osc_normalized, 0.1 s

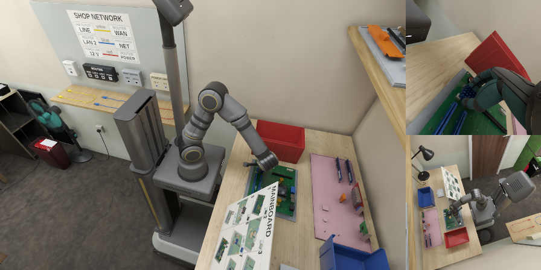R 362 98 40, 0 1 -100, 2 100 1, 24, tips 13 19 104, 20 56 105, 5 56 105. Base. Camera 313 -545 839, -25 68 -69, 95 32 -3

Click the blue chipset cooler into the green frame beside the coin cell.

[0.000, 0.000, 0.000, 0.000, 0.000, 0.000, 0.38, 0.000, -0.036, 0.006, 0.002, 0.016, 0.003, -0.001, 0.016, 0.003, 0.000, 0.000, 0.000]
